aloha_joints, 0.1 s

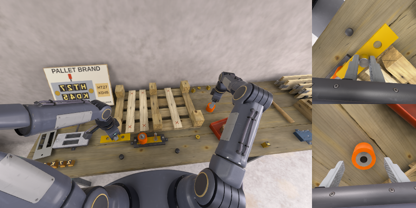R joints 26 55 -1 50 -18 68 -73, 580 -484 861, 0 0 -100, -79 62 0, 80. L joints -2 17 10 124 -31 48 -18, 350 179 935, 0 0 -100, 79 62 0, 20. Torso joints 511. Base. Camera 50 -9 1521, 65 -7 -76, -10 -99 0
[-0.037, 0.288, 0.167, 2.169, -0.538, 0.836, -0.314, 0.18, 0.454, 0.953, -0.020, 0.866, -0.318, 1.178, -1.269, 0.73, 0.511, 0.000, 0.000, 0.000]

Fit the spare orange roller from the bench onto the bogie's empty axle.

[-0.038, 0.286, 0.168, 2.168, -0.536, 0.840, -0.316, 0.00, 0.466, 0.993, -0.022, 0.862, -0.320, 1.140, -1.269, 0.73, 0.511, 0.000, 0.000, 0.000]
